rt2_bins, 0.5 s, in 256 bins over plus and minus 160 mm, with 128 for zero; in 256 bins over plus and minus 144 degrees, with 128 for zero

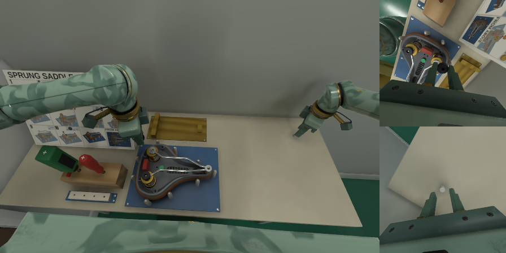R 517 -430 38, 0 2 -100, -82 58 1, 33. L 369 175 175, 0 0 -100, 96 29 0, 26. Base. Camera 123 4 615, 56 4 -83, 6 -100 0

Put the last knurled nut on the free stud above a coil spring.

0 128 128 128 128 128 128 179 122 108 123 128 128 135 214 128 128 128
